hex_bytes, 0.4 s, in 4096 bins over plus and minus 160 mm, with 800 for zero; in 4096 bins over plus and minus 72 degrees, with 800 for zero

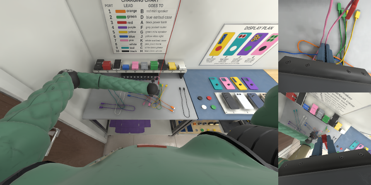R 176 92 669, -12 99 12, 71 0 71, 15. L 122 714 501, 17 87 47, 94 0 -34, 3. Base. Head -9 54. Camera 1549, 0 82 58, 100 0 0

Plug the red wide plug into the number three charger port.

800800800800800800FFB8088087FE800800800F72800800800800800
